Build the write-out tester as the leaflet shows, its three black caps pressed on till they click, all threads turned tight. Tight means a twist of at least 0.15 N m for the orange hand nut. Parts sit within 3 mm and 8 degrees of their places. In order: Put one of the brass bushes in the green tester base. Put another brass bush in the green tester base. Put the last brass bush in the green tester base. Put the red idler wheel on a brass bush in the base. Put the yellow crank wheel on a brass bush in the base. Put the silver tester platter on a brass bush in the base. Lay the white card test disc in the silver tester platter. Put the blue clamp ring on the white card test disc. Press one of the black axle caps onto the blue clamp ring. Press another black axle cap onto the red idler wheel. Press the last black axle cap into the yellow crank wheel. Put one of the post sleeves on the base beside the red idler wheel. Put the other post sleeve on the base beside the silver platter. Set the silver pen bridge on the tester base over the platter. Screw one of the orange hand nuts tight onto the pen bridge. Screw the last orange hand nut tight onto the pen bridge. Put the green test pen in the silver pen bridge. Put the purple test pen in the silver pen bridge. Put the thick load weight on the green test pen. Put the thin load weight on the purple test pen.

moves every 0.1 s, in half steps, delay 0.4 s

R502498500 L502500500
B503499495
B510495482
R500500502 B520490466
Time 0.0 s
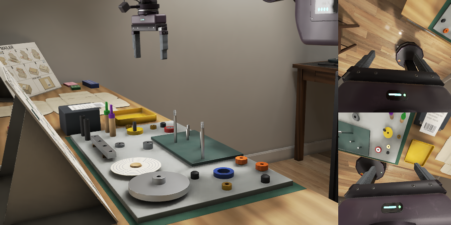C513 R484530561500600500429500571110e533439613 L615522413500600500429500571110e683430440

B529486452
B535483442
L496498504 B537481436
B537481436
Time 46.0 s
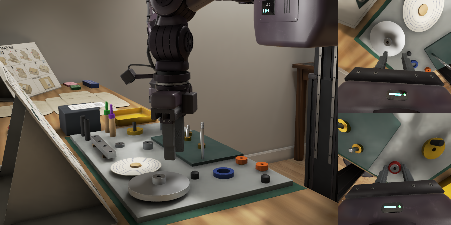C513 R497583540499600500406499535035e492477605 L500566435500600500535500594041e567464423

R505480492
R510460477e496480478
R522452447e490474445
R534454420
R539458407
R539464407
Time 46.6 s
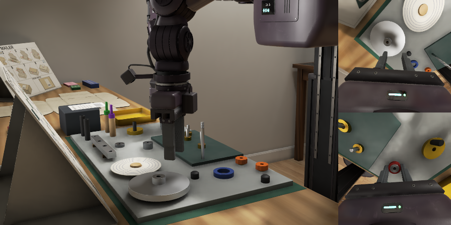C513 R498580539499600500406499535034e492475603 L500566435500600500535500594041e567464423

R534472418500500498500e504484410
R527484436e510474422
R515504463e507486452
R507522484
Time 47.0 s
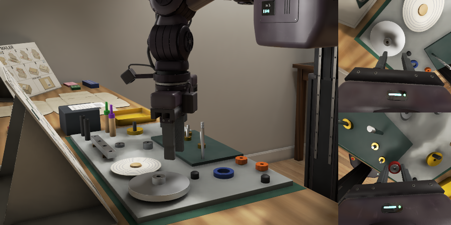C513 R505570521499600500406499535034e490472584 L500566435500600500535500594041e567464423

R504520498
hold
hold
hold
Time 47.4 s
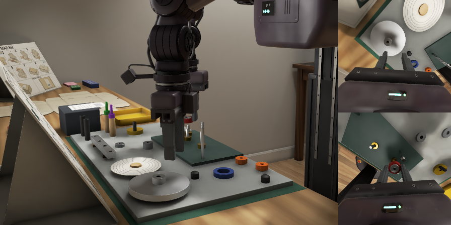C513 R509569509500600501406500535034e491469572 L500566434500600500535500594041e567464423

hold
hold
R500500502
R500502504
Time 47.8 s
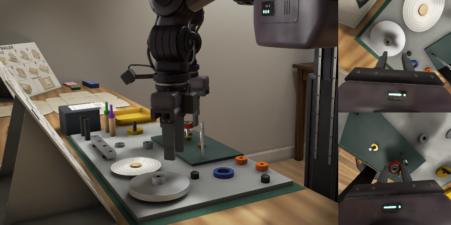C513 R509571508500600500406500535034e491470572 L500566435500600500535500594041e567464423

R502506504
R502510502
R500510502
R502510502
R502510502
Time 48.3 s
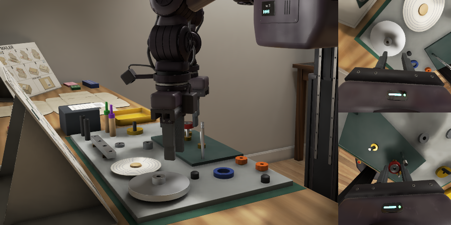C513 R509572509500600500406500535034e491470572 L500566435500600500535500594041e567464423

R502510502
R502508502
R502508502
R502510502
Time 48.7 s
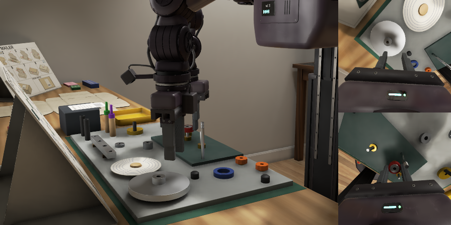C513 R509574509500600500406500535034e491472572 L500566435500600500535500594041e567464423

R502510502500500500510
R502506502500500500509
hold
hold
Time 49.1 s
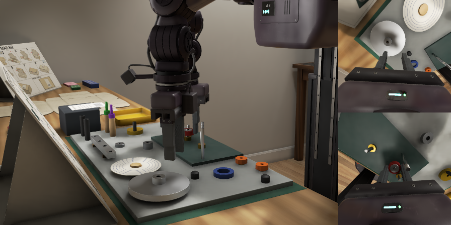C513 R509577509500600500406500535034e491474571 L500566435500600500535500594041e567464423

hold
hold
hold
hold
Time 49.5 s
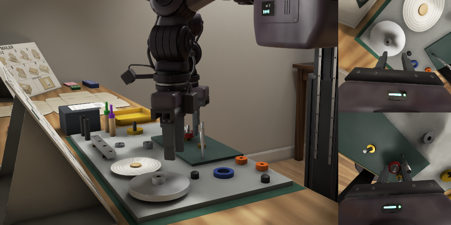C513 R509578509500600500406500534041e491474571 L500566435500600500535500594041e567464423

R500476502
R496456506500502500520
R479458519500504500500
R459472535500508500500
R438486550500512500500e496484556
R423498563500514500500e500490560
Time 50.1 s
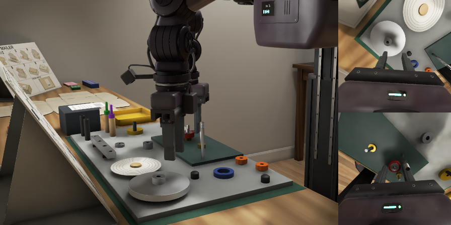C513 R509573509500600500406500535043e491472573 L500566434500600500535500594041e567464423

R417502566500516500500e501496564
R417504566500518502500
R419502564500516502500
R423506565500516500500
